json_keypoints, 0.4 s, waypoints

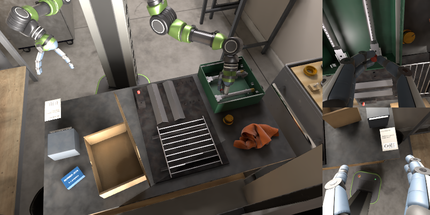R 373 -142 219, 48 13 -87, 26 -97 0, 126, tips 0 -75 146, 12 74 147, -12 74 147. L 390 660 122, 0 0 -100, 100 5 0, 3, tips 0 9 144, 12 -10 146, -12 -11 146. Base. Camera 1009 386 982, -50 -2 -86, -5 100 0
{"right": {"points": [315.3, -156.9, 323.0, 354.4, -71.0, 218.9, 391.9, -212.3, 219.1], "thumb": [0.0, -74.9, 145.6], "index": [11.5, 73.7, 146.7], "middle": [-11.5, 73.7, 146.7]}, "left": {"points": [390.0, 660.2, 241.7, 401.3, 660.7, 121.7, 378.8, 659.5, 121.7], "thumb": [0.0, 9.0, 144.4], "index": [11.5, -10.4, 145.8], "middle": [-11.5, -10.8, 146.1]}, "base": [0.0, 0.0, 0.000]}

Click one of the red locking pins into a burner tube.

{"right": {"points": [315.5, -157.0, 323.1, 354.5, -70.9, 219.1, 391.8, -212.2, 218.8]}, "left": {"points": [391.9, 653.9, 227.1, 401.4, 654.2, 107.1, 381.4, 653.4, 107.1], "thumb": [0.0, -0.4, 139.7], "index": [11.5, -2.8, 143.0], "middle": [-11.5, -0.9, 142.2]}, "base": [-0.3, 0.7, 0.000]}
